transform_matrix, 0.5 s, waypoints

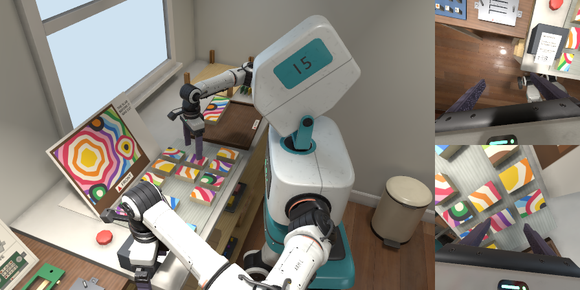R 416 -306 930, -1 -1 -100, 54 -84 0, 94. L 419 340 1052, 0 0 -100, 0 -100 0, 128. Base. Camera 244 796 1805, 5 -79 -61, -100 -7 1
right matrix: 0.840 0.543 -0.006 0.416 0.543 -0.840 -0.007 -0.306 -0.009 0.002 -1.000 0.930; gripper: 0.094
left matrix: 1.000 0.001 0.001 0.419 0.001 -1.000 0.001 0.340 0.001 -0.001 -1.000 1.052; gripper: 0.128
base: 0.000 0.000 0.000

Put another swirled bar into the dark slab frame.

right matrix: 0.349 0.937 -0.002 0.427 0.937 -0.349 -0.007 -0.222 -0.007 0.001 -1.000 0.926
left matrix: 1.000 0.001 0.001 0.419 0.001 -1.000 0.000 0.340 0.001 0.000 -1.000 1.052
